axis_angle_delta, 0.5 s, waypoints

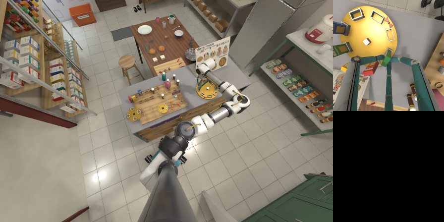R 191 -767 92, -2 -6 -100, 70 72 -5, 12, tips 0 -20 199, 5 6 197, -7 6 197. Base. Head -50 68. Camera 21 -55 1041, 24 -28 -93, -76 -65 0

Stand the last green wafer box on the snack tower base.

position: 0.0 0.0 -0.1; rotation: 0.96 -0.20 0.17 0.1; gripper: 3.2; thumb: 0.0 -0.6 0.0; index: 1.4 0.5 0.1; middle: -1.2 0.5 0.1
base: 0.0 0.0 0.0
head: 0.1 0.0
